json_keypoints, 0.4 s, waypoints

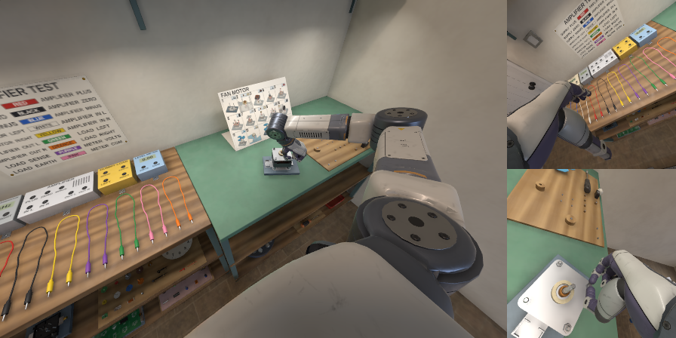R 464 -515 82, 10 2 -99, -46 -89 -6, 0, tips 17 35 107, 19 54 108, 7 45 64, -10 42 57, -22 41 52. L 380 400 386, 0 0 -100, -100 0 0, 96, tips 15 12 123, 21 -106 124, 4 -106 125, -13 -107 122, -28 -104 102. Base. Camera 114 -47 612, 55 -40 -73, -59 -81 0
{"right": {"points": [451.7, -517.6, 201.5, 468.2, -506.1, 82.7, 459.1, -523.9, 81.4], "thumb": [16.9, 34.5, 107.0], "index": [19.1, 54.3, 108.4], "middle": [6.6, 44.8, 63.6], "ring": [-9.8, 42.4, 56.6], "little": [-21.6, 41.1, 51.6]}, "left": {"points": [380.1, 400.4, 505.9, 322.1, 400.3, 385.9, 438.1, 400.4, 385.9], "thumb": [15.1, 12.0, 123.1], "index": [21.1, -105.7, 124.2], "middle": [4.0, -106.2, 125.3], "ring": [-12.5, -106.9, 121.5], "little": [-28.1, -104.4, 102.2]}, "base": [0.0, 0.0, 0.000]}

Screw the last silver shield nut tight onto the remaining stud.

{"right": {"points": [452.1, -517.0, 200.4, 470.0, -505.8, 81.9, 458.3, -522.0, 80.3], "thumb": [20.7, 54.0, 94.5], "index": [22.4, 36.8, 95.9], "middle": [6.6, 44.6, 64.1], "ring": [-9.9, 42.6, 56.9], "little": [-21.3, 41.1, 51.5]}, "left": {"points": [380.5, 400.3, 505.8, 322.5, 400.2, 385.8, 438.5, 400.3, 385.8]}, "base": [0.0, -0.1, 0.000]}
